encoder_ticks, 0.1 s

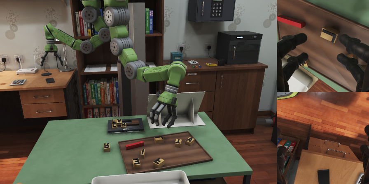R joints 39 -36 84 73 113 165 76, 360 -386 207, 10 8 -99, 99 -13 9, 126, tips 18 -74 147, 18 74 147, -18 74 147, -18 -74 147. L joints 99 11 23 73 159 130 39, 114 673 96, 41 9 -91, -91 4 -41, 49, tips 18 33 147, 18 -33 147, -18 -33 147, -18 33 146. Torso joints 752. Base. Camera 708 1471 619, -48 -81 -35, -85 52 -2
2497,1634,2998,2877,3332,3926,2917,126,18,-74,147,18,74,147,-18,74,147,-18,-74,147,3173,2169,2312,2873,3856,3526,2497,49,18,33,147,18,-33,147,-18,-33,147,-18,33,146,752,0,0,2048

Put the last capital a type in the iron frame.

2497,1634,2998,2878,3331,3925,2918,126,18,-74,147,18,74,147,-18,74,147,-18,-74,147,3181,2173,2306,2877,3889,3442,2311,49,18,33,147,18,-33,147,-18,-33,147,-18,32,147,752,0,0,2048
